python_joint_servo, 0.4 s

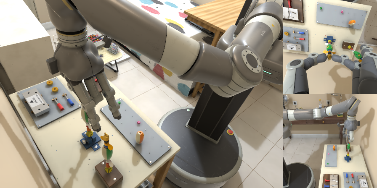R joints -4 96 -118 72 42 152 154, 652 -308 222, 0 0 -100, 17 99 0, 13, tips 0 -21 158, 30 101 174, 0 15 160, -30 95 176. Torso joints 762. Base. Camera 888 0 623, -62 -34 -71, -56 82 9
arm.servo_j([-0.077, 1.671, -2.059, 1.248, 0.735, 2.654, 2.688])
arm.gripper.move(0.013)
arm.move_thumb(0.000, -0.021, 0.158)
arm.move_index(0.030, 0.101, 0.174)
arm.move_middle(0.000, 0.015, 0.160)
arm.move_ring(-0.030, 0.095, 0.176)
torso.move(0.762)
base.move(0.000, 0.000, 0.000)

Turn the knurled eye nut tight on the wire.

arm.servo_j([-0.134, 1.490, -1.842, 1.235, 0.710, 2.351, 1.989])
arm.gripper.move(0.016)
arm.move_thumb(0.000, -0.022, 0.158)
arm.move_index(0.030, 0.117, 0.164)
arm.move_middle(0.000, 0.018, 0.159)
arm.move_ring(-0.030, 0.114, 0.166)
